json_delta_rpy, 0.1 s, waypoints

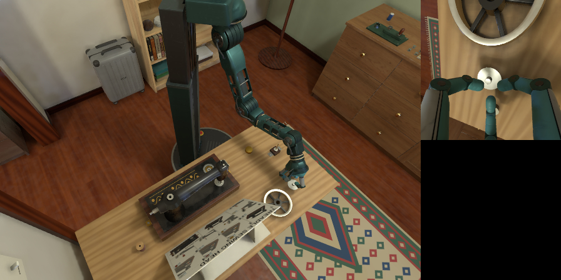R 478 -357 30, 16 -14 -98, -45 87 -20, 27, tips 0 -22 137, 19 11 136, -19 11 137. Base. Camera 126 -900 1113, -6 54 -84, 99 16 3

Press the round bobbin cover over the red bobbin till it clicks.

{"arm": {"position": {"x": 2.3, "y": -3.6, "z": -5.2}, "rotation": {"roll": 3.2, "pitch": 3.4, "yaw": 1.3}, "thumb": {"thumb_x": 0.0, "thumb_y": -0.3, "thumb_z": -0.1}, "index": {"index_x": 0.0, "index_y": 0.1, "index_z": -0.1}, "middle": {"middle_x": -0.3, "middle_y": -0.3, "middle_z": -0.1}}, "base": {"forward": -0.1, "left": 0.0, "turn_left": 0.0}}
